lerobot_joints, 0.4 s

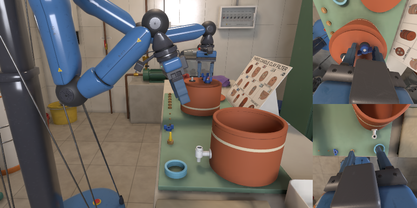R joints 15 -2 136 1 -113 -9, 426 -301 1027, 34 -7 -94, -9 -100 4, 62. L joints -10 50 49 0 -99 73, 694 110 996, 0 0 -100, 89 -45 0, 48. Torso joints 744. Base. Camera 216 -897 1223, 20 92 -33, 98 -22 -1
{"right_j1.pos": 14.8, "right_j2.pos": -2.3, "right_j3.pos": 135.9, "right_j4.pos": 1.4, "right_j5.pos": -113.2, "right_j6.pos": -9.2, "right_grip.pos": 66, "left_j1.pos": -9.8, "left_j2.pos": 50.5, "left_j3.pos": 48.6, "left_j4.pos": 0.0, "left_j5.pos": -99.1, "left_j6.pos": 73.0, "left_grip.pos": 51, "t1.pos": 744.4, "forward.pos": 0.0, "left.pos": 0.0, "turn_left.pos": 0.0}

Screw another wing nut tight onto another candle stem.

{"right_j1.pos": 14.8, "right_j2.pos": -2.3, "right_j3.pos": 135.9, "right_j4.pos": 1.4, "right_j5.pos": -113.2, "right_j6.pos": -9.2, "right_grip.pos": 66, "left_j1.pos": -9.9, "left_j2.pos": 50.3, "left_j3.pos": 48.9, "left_j4.pos": -0.3, "left_j5.pos": -99.1, "left_j6.pos": 123.9, "left_grip.pos": 51, "t1.pos": 744.4, "forward.pos": -0.1, "left.pos": 0.0, "turn_left.pos": 0.0}
